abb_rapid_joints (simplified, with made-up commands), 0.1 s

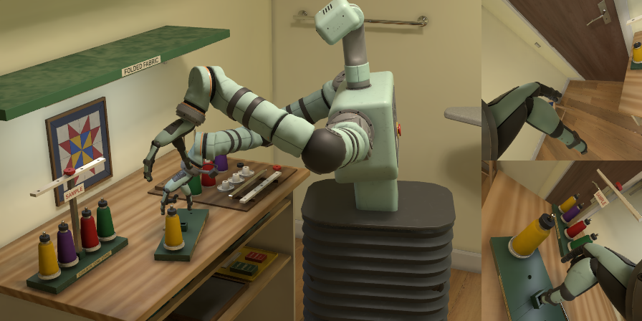R joints 68 12 -54 79 57 -87 64, 540 93 105, 2 -5 -100, 86 52 -1, 44, tips 13 1 105, 13 79 106, 5 37 62. L joints -9 103 42 104 114 -115 97, 409 522 394, 0 0 -100, -71 -71 0, 81, tips 13 10 103, 18 -89 104, 3 -90 105. Torso joints 245. Base. Camera -64 1917 948, 21 -92 -34, -98 -21 -3
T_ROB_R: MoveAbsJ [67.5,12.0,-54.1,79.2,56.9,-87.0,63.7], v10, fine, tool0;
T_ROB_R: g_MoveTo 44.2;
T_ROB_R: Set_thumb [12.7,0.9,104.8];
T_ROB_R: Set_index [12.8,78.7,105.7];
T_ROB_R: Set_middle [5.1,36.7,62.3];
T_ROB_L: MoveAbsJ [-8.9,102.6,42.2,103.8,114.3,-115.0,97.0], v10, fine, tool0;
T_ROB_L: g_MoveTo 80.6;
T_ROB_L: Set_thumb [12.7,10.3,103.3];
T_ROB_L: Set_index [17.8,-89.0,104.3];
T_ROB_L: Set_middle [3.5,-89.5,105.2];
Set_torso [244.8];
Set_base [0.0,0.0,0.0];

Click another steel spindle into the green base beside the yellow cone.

T_ROB_R: MoveAbsJ [68.3,12.2,-54.9,76.3,54.4,-92.3,68.4], v200, fine, tool0;
T_ROB_R: g_MoveTo 30.4;
T_ROB_R: Set_thumb [12.6,11.9,104.8];
T_ROB_R: Set_index [12.8,68.7,105.7];
T_ROB_R: Set_middle [5.1,36.8,62.3];
Set_base [-0.1,0.0,0.0];
